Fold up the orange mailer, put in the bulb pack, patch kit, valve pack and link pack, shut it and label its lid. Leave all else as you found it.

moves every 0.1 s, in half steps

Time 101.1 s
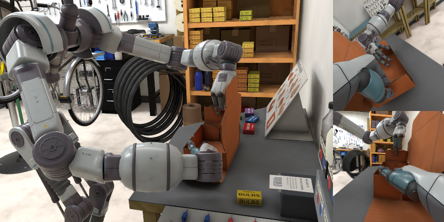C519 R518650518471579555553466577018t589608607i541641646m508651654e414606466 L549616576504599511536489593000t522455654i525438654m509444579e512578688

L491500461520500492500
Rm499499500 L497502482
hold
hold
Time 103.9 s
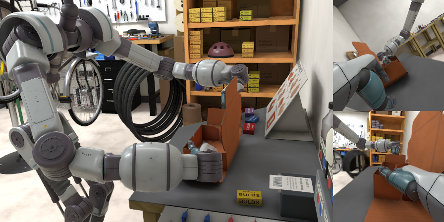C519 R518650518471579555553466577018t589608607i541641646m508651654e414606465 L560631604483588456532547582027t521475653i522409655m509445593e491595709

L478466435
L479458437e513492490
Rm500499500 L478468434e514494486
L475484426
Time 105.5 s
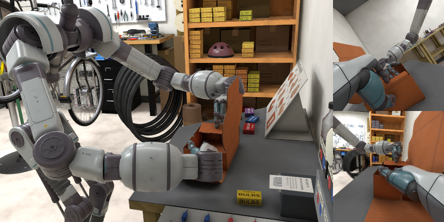C519 R518650518471579555553466578017t589608607i541641646m508650654e414606466 L547631570479581445529559575020t521470652i522413654m509446587e491606695

L503528503494500502500
L504526505494500502500
L505520502
L504516500t501498500i501506499
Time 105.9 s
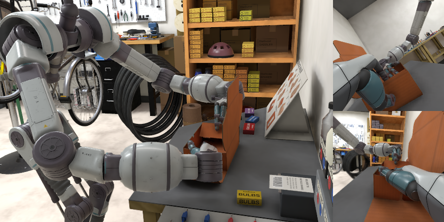C519 R518650518471579555553466578017t589608607i541641646m508650654e414606466 L547634571478578442528562573019t522469652i522413654m509446587e489609694

hold
Rt500498502 Lt500499500
hold
hold
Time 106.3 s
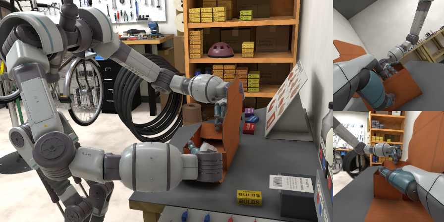C519 R518650518471579555553466578017t589608607i541641646m508650654e414606466 L547635571478578442528563573017t522468652i523415654m509446587e489609694

Rm499500500 L502518495
R496530501 L500526489m500500501
L497532486504500500500
R496532501t500499502 L495534483508500499500
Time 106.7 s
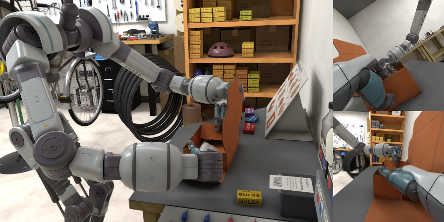C519 R518650518471579555553466578017t589608607i541641646m507650654e414606466 L547636570478579442528562573016t522467652i523416654m509446587e489609693

L495534483514500497500t500499501i500503500
L495538483517502495500m500500502
Rm501500500 L496538484517502495500
Rt500497503 L497538486517502495500
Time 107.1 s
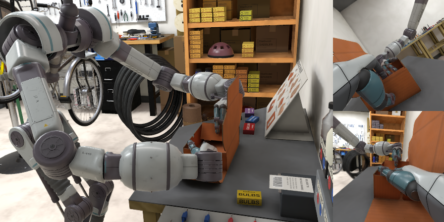C519 R518650518471579555553466578018t590608607i541641646m507650654e414606466 L547637570482584449531554579015t522467652i523416654m509446584e491606694

L498530490522500496500e517480504
L499522492527500493500e526468505
Rt499498502 L500514494533502491500t500497500i501504500
Rt498499502 L499508496537502490500t500496499i501506499
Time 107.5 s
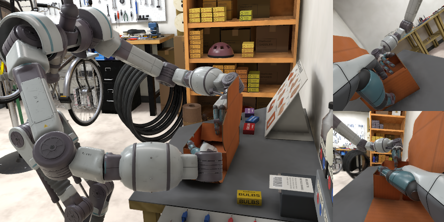C519 R518650518471579554553466578018t590607607i541641646m508650654e414606466 L547637570487592463533539586014t522466653i523417654m509446583e496600695

Rt498499502 L501508497535502490500t500495499i501507499
L502508499527500493500t500495499i501508499m499499503
L503508501t500495499
L503510503506500500500t500494499i501508498
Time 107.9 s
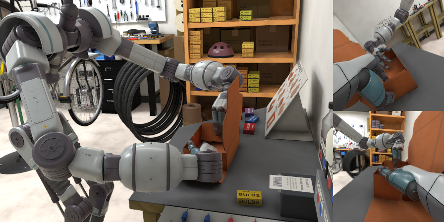C519 R518650518471579554553466578017t589608606i541641646m508650654e414606465 L547636570493598480535521591008t522462652i523421654m509446585e500594694

Rt499498503 Lt500493499i501509498m500500501
Rm499501499 Lt501492498i502510497
Lt501492498i502510497
Lt501490498i502511497m501500500
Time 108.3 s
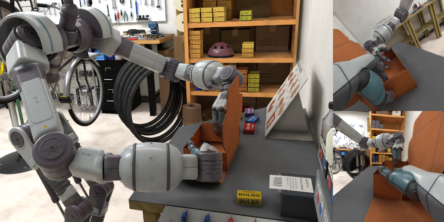C519 R518650518471579554553466578018t589608606i541641646m507651654e414606465 L547636570493598481535521591005t522460652i524423654m509446585e501594694

L503504501t500495499i500505499m500499500
Rm500499501 L500498496t500501500i499500500m500500501
L500494496493500505500i500499500m499500500
L501494497482502509500t500501500
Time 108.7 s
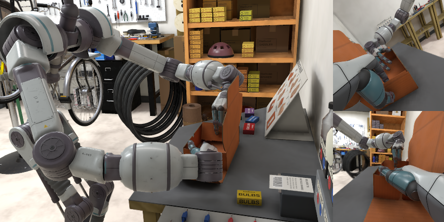C519 R518650518471579554553466578017t589608606i541641646m507650654e414606465 L547635570491597478535524591010t522463653i523421654m508445586e501594694

Rt499498504 L503500503472500511500t500497500i500501500
L505502502467500513500
L506506504467500513500t501497499i500500499e470534506
Rt500497503m501499500 L506510504467500513500
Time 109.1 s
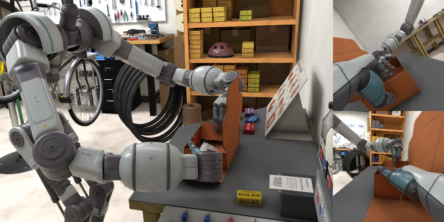C519 R518650518471579554553466578018t589608608i541641646m507650654e414606466 L547634570484589457532546583013t521466653i523420654m508445585e495601696

Rt498499502 L506516504467500513500t501496498
L506520504467500513500t501495498i500502499
Rt500498502 L504520500474500510500t501494498
L501524491490500506500t500499500i500499500m500500508
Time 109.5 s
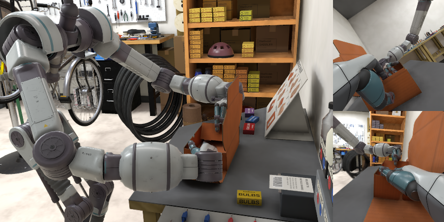C519 R518650518471579554553466578016t587609607i541641646m508649654e414605466 L548636571478577441528563572012t522464651i523417654m508445585e489608694

Rm500501500 L498526484503500501500t500498501i500504500m500500506
Rm499501500 L496528478508502499500t500500501m500500503
Rt501497502 L493534477512502497500t500499501m500500498
L491540473516500496500
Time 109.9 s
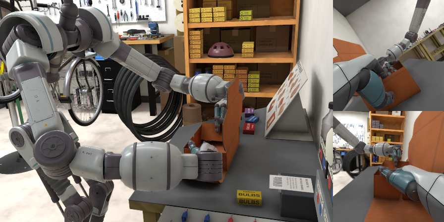C519 R518650519471579554553466578017t588608607i541641646m508651654e414605466 L548636571479580444529560575011t522462651i523418655m508445589e490608694

L492544475517500495500
Rm500499501 L493544477517500495500e511492496
L494538481518502497500i500502499e514488499
Rt502497502 L497528486524502495500
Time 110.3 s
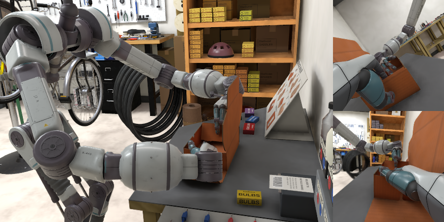C519 R518650518471578555553466578017t588608607i541641646m508650655e414606466 L548637571484587453531550581010t523463652i523419654m508445585e493603695

L498520490529502493500
L499512492537502490500
L500508494537502490500t499497500i500504500
L500508494531500492500t500496499i501505499m500499504
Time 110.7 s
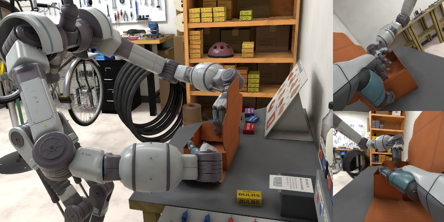C519 R518650518471579554553466578017t589608607i541641646m508650655e414606465 L547636570491596475535527590009t522462652i523419654m508446585e499596695

Rt501497502 L501508497519500494500t500495499i501506499m500499502
Rm500500499 L502510499510500498500t500494499i501507499
Lt500494499i501507499
Lt500493498i501508498m500500501
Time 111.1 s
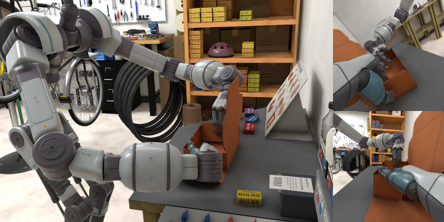C519 R518650518471579554553466578018t590607606i541641646m508650654e414606465 L548636571493598480535521591005t522459652i524422654m508446586e501594694

Lt501492498i501509498
Lt501491498i501510498m500500499
Rt500498502 L502508499t501493498i501508498
L501502497t500498499i500502499m500500501
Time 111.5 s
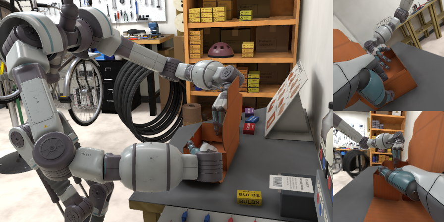C519 R518650518471579554553466578018t589607606i541641646m508650654e414606465 L548636571493598480535521591004t522459652i524423654m509445585e501593694

L500496494t500499500i500501500m500500501
Rt500498503m500500501 L500494494489500504500t500499500i500500499
Rt499499503 L501496497476500510500t500498500i500501500
L503502503468500513500t500497499i500500499e474530510
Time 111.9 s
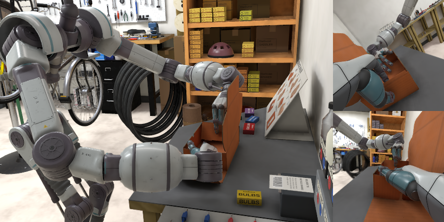C519 R518650518471579554553466578018t590607607i541641646m508651654e414606465 L547634570490596473534529589009t521463653i523421654m509445586e499596695

L505502502467500513500t501498499i500498500
L505508502467500513500
Rm500499500 L506516504467500515500t501496498
L506518504467500515500
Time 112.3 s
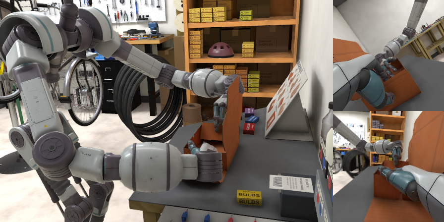C519 R518650518472579554553466578017t589608607i541641646m508650655e414606466 L547635571481584450530553579013t521465653i523418654m509445586e493603696

L505520502468500513500t501494498
Rt499498503 L502522495t501494498i500502499
L499526487t501494499i500503499
L496526480504502500500t500502501i500503499m500500506
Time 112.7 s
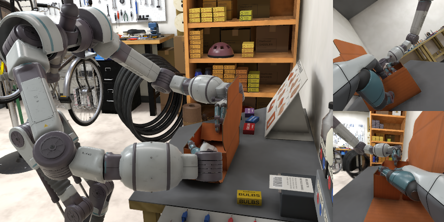C519 R518650518471579554553466578017t589608607i541641646m508650655e414606466 L548636571478578441528563573010t522462651i523417654m509445586e489609694

L493532477510502498500t500500501i500505499m500500504e508496493
Rt499498502 L491538473514500497500e510494494
L491544471517500495500m500499500
Rm500501499 L491546471517500495500m500500501
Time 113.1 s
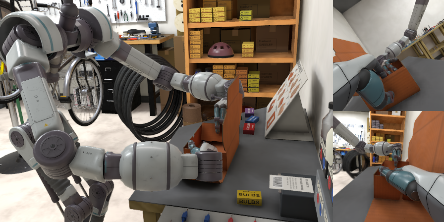C519 R518650519471579555553466578016t587609607i541641646m508650655e414606466 L548637571482584448530555578009t522461651i523419654m509445586e491605695

L492544475517502495500i500503500
Rt501497502 L495534483522502496500
L497522488528502495500
Rt502497502 L498514490536502492500
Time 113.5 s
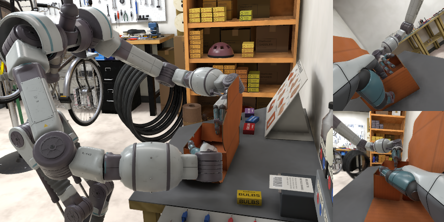C519 R518650518471579555553466578017t587608607i541641646m508651654e414606466 L548637571486590458532544584009t522463652i523420654m509446583e495601696

Rt501498502m500500501 L499508492539502489500t499498500i500503499
Rm500499501 L500508494535502490500t500496500i501504499m500499504
Rt501497502 L500508496525500492500i501505499e526466494
L501508497516500496500t501495499i501506499e516480496
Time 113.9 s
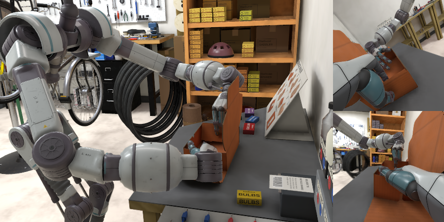C519 R518650518471579554553466578017t588608607i541641646m508650654e414606465 L547636570492597478535524591007t522461652i524421654m509446585e500593695

Lt501495499i501507499m500500501e506490498
Rt500498503 L502510499t500494499i501508499
Lt500493498i501509498
Lt500492498i501510498
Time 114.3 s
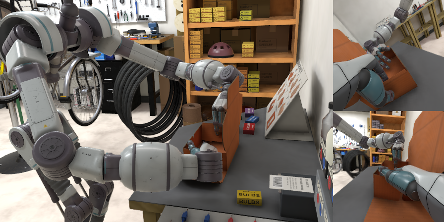C519 R518650518471579554553466578018t589608607i541641646m508650654e414605466 L548636571493598481535521591004t522459652i524423654m509446586e501592695

Lt501490498i502511497m500500499
Li502512497
Lt501488497i502513496
Lt501487496i502515495
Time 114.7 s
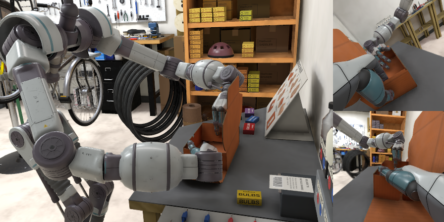C519 R518650518471579554553466578018t589608607i541641646m508650654e414605466 L548636571493598481535521591002t522457652i524424654m509446585e501592695

Lt501487496i502516495m500500499
Lt502486496i503517495
Lt502485495
Lt502484495i503518494m500499499
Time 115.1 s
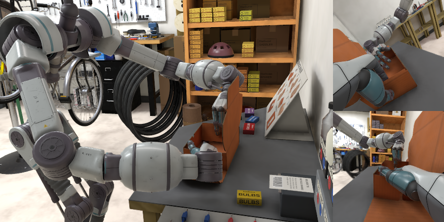C519 R518650518471579554553466578018t589608607i541641646m508650654e414605466 L548636571493598481535521591002t522457652i524424654m509446584e501592695

hold
Rt498499503 Lt502483494i503520493m500500499
L502512499498500501500
R494528502 L503516501496500501500t502480493i504522492m500500499
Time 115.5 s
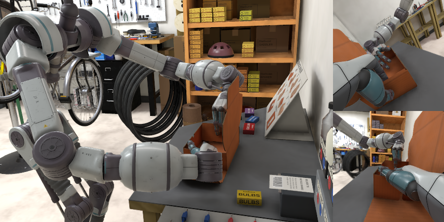C519 R518650518471579554553466578018t589608607i541641646m508650654e414605466 L548636571493598480535522591001t522456652i524425654m509445583e501592695

R494526502 L503524501493500505500
R496524501t498499502 L501534497490500506500t502479493i504524491m500499498
R496522501 L500540494490500506500
L499540492t502478492i504525490
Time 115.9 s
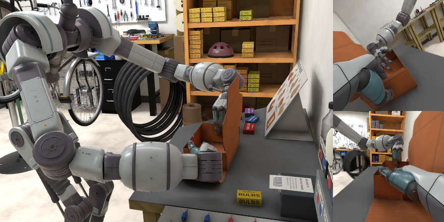C519 R517650518470578555553466578017t588608607i541641646m508650654e414605466 L548637571490596473534528590001t522455651i524425654m509444581e499595696

L499540492501502502500
L499538492t503476491i505527489m500501499
Rt501499501 L499536492504502500500
Lt503475490i505528488m500501499
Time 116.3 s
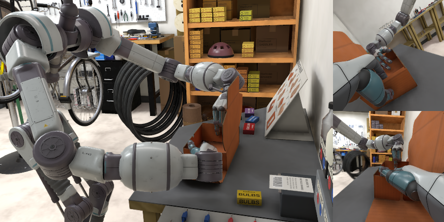C519 R517650518470578555553466577017t588608608i541641646m508650654e414605466 L548637571491596474535527590000t522455651i524425654m509444580e499595695

hold
hold
Rt500499500
R498522501 Lt502474490i503529487m500500499
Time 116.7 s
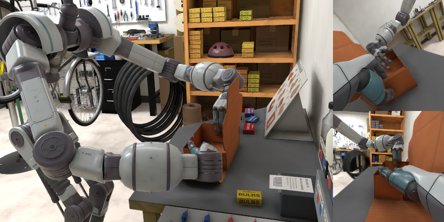C519 R517650518470578555553466577017t588608607i541641646m508650654e414605466 L548637571491596474535527590000t523455651i526425654m509444580e499595695

R496504500502500510500t500499500e500494494 L497528493505500502500
R494478500503500512500 L495520493511500500500
R497446499503502507500 L493516494512502497500
R506416500505504496500t500501500 L494512496509502496500
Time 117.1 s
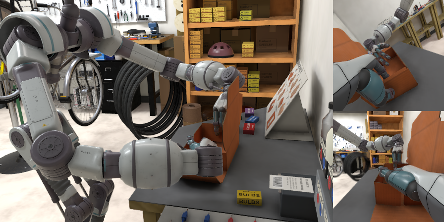C519 R517643518468576556555468577018t588607607i541641646m508650655e413604463 L549637571493598479535522591000t525455651i529426654m509444579e501593695

R514400498505504485500e490474476 L492512497
R518396497506504478500 L495512498
R514400486504506473500
R500412474503508471500t500500499
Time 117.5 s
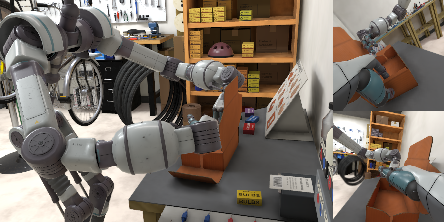C519 R520622517482579558552457574017t588608607i541641646m508650655e410599459 L548637571493598480535521591000t525454651i530425654m509444579e501593695

R479432452502508467500 L497518499
R461450434499510466500e415488461 L497526497
R447466422497512465500e397486459 L497534497
R446470418497512465500e395486464 L497542497503502501500
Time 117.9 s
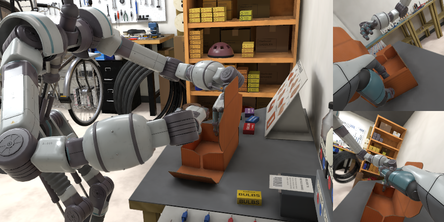C519 R514612506503582558546448572017t588608607i541641646m508650655e395596451 L548637571493598480535521591000t525454651i530426654m509444579e501593695

R464482441499506475500e427492480 L497544497
R487496473
hold
R509506501501500502500
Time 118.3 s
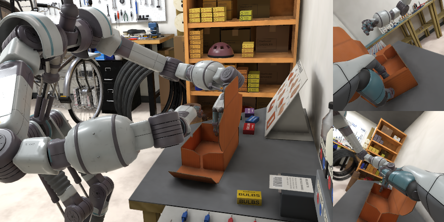C519 R510609499514581557542443571017t588608607i541641646m508650655e385595449 L548637571493598480535521591000t525454651i530426654m509444578e501593694

R506504498
hold
hold
hold
R507506497
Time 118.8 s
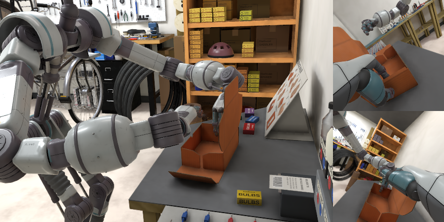C519 R509609499514581557542443571017t588608607i541641646m508650655e385595448 L548637571494598480535521591000t525454651i530426654m509444578e501593694

hold
hold
hold
L494544496501504502500t500478492i499525490
L494546496503506501500t499484495i498519493
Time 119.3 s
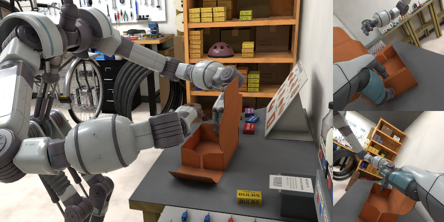C519 R510609499514581557542443571017t588608607i541641646m508650655e386595449 L548637571494598480536521591000t525454651i529426654m509444578e501593694

R506504498 L494548496505506502500t498488497i498515495
L496550495509504501500t498491498i499513496
L497550497512502497500t499493499i500510497
L497552497516500496500t499495499i500507498
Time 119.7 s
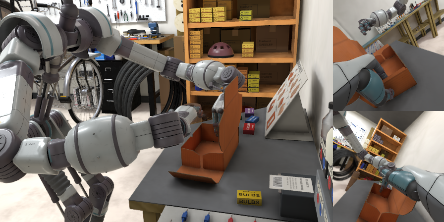C519 R510609499514581557542443571017t588608607i541641646m508650655e386595449 L548638571494599484538517591000t523455651i525429653m509443576e502592693

L497550499519500494500t500497499i501500500m500500502e509492490
L498550501519500494500t500499499i500495501
L499546503517500495500i500495501
L500544504514500498500t500499500i500496501m500500503
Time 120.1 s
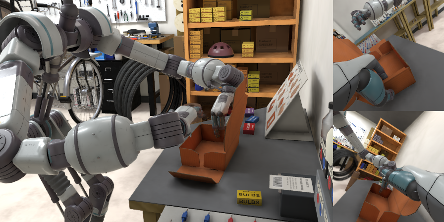C519 R510609498514581557542443571017t588608607i541641646m508650655e386595449 L548639570500600495539505592001t523457651i525427653m509444574e505589691

L500544506t500500499i500497500m500500503
Lt500502499i500496500m500500505
L501542508i500498500m500499506
Lt500502500
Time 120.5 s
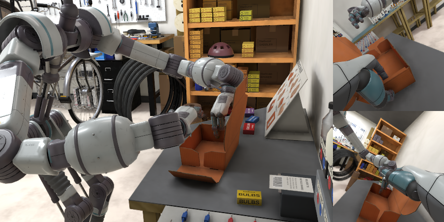C519 R510609498514581557542443571017t588608607i541641646m508650655e386595449 L548639570501600497539502592004t523458651i525423654m509444573e506588690

Lt500501500m499499508
L501536508i500499500
L501526508502500506500m499499509
L501516508500500506500
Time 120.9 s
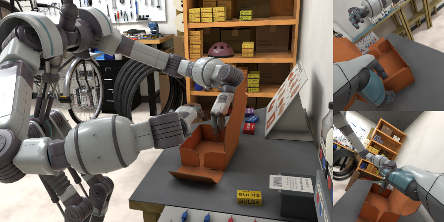C519 R510609499514581557542443571017t588608607i541641646m508650655e386595449 L548639571501600497539502592006t523459651i525422654m509444575e505588690

L500508506500500504500
L500498504500500504500m500500507
L499490503499500503500
L501488502
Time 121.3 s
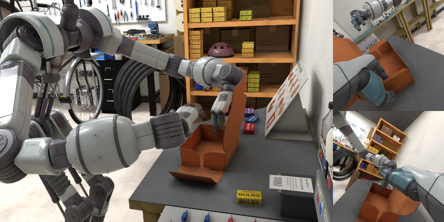C519 R510610499514581557542443571017t588608607i541641646m508650655e386595449 L548637571498600496539505592006t523459651i525422654m509443583e505588692

Lt500503501i499498500m500501501
L501498502501500502500t499505502i498497501m500502504
Lt499506502i498496501m500502505
Lt499505502m500501506
